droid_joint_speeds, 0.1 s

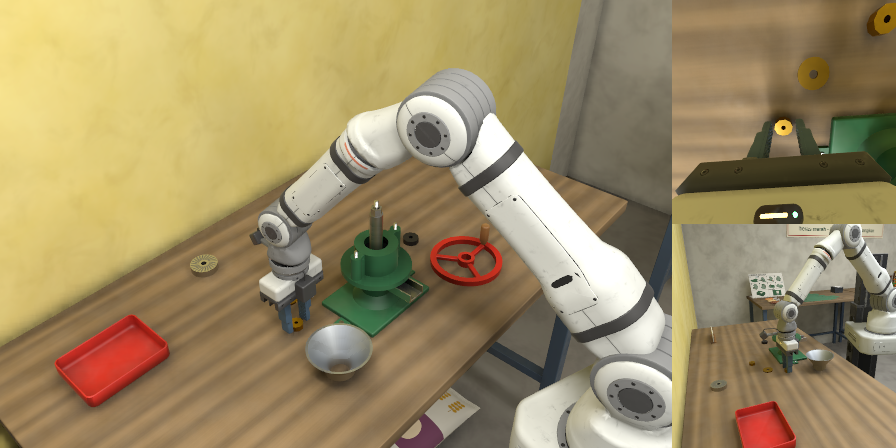R joints 61 42 98 0 41 9, 332 -491 841, 0 1 -100, -94 -34 0, 33. Torso joints 481. Base. Camera 644 321 1709, -35 -72 -60, -88 46 -3

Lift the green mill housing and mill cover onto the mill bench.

[0.01, -0.18, -0.10, 0.03, 0.37, 0.19, 0.66, 0.000, 0.000, 0.000, 0.00]
